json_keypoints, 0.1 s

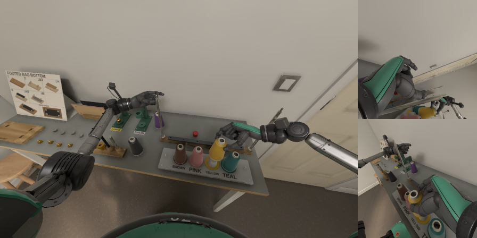R 369 -147 194, -31 67 -67, 90 43 1, 24, tips 15 21 124, 15 75 125, 6 45 63, -10 43 56, -22 42 51. L 569 144 256, -31 -94 17, -94 33 12, 45, tips 14 -6 124, 15 -88 125, 7 -44 74, -10 -40 66, -21 -39 60. Base. Head 4 44. Camera 90 6 596, 71 5 -71, 7 -100 0
{"right": {"points": [406.8, -227.4, 274.6, 349.3, -156.0, 194.0, 388.9, -137.0, 194.7], "thumb": [15.0, 21.0, 124.2], "index": [14.6, 75.0, 125.3], "middle": [6.5, 44.8, 62.6], "ring": [-9.9, 43.2, 55.7], "little": [-21.9, 41.8, 51.0]}, "left": {"points": [605.8, 256.7, 235.4, 538.5, 155.1, 260.1, 599.5, 133.7, 252.5], "thumb": [14.4, -5.5, 124.2], "index": [14.7, -87.6, 125.4], "middle": [6.6, -43.7, 73.7], "ring": [-10.1, -40.1, 66.4], "little": [-21.1, -39.0, 59.6]}, "base": [0.0, 0.0, 0.000], "head": [0.069, 0.768]}

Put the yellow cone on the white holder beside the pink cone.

{"right": {"points": [406.8, -226.9, 268.6, 356.1, -152.3, 188.2, 382.2, -139.7, 188.6], "thumb": [16.4, 38.6, 120.3], "index": [17.3, 58.3, 121.8], "middle": [6.5, 44.8, 62.5], "ring": [-10.0, 42.6, 55.9], "little": [-21.6, 41.9, 51.0]}, "left": {"points": [605.7, 256.8, 235.4, 538.2, 155.3, 260.1, 599.6, 133.7, 252.5], "thumb": [14.3, -5.6, 124.2], "index": [14.7, -87.8, 125.4], "middle": [6.6, -43.6, 73.3], "ring": [-10.2, -40.2, 65.6], "little": [-20.7, -39.0, 59.7]}, "base": [-0.1, 0.0, 0.000]}
